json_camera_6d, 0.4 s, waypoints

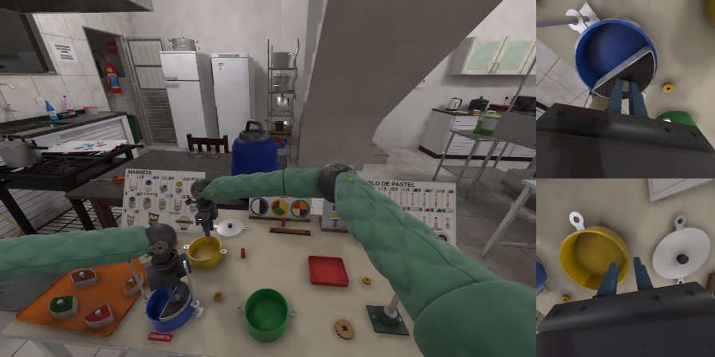R -256 229 882, -1 89 45, 14 -45 88, 28. L -284 363 627, 7 93 35, 83 -25 50, 12. Base. Camera 696, 0 -89 -46
{"right": {"position": [-0.256, 0.229, 0.882], "rotation": [-0.990, -0.071, 0.123, 0.142, -0.449, 0.882], "gripper": 0.028}, "left": {"position": [-0.284, 0.363, 0.627], "rotation": [-0.557, -0.255, 0.790, 0.827, -0.250, 0.503], "gripper": 0.012}, "base": [0.000, 0.000, 0.000]}

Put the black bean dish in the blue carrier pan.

{"right": {"position": [-0.256, 0.230, 0.883], "rotation": [-0.990, -0.071, 0.123, 0.142, -0.448, 0.882], "gripper": 0.028}, "left": {"position": [-0.285, 0.386, 0.640], "rotation": [-0.565, -0.243, 0.789, 0.822, -0.256, 0.509], "gripper": 0.000}, "base": [0.000, 0.000, 0.000]}
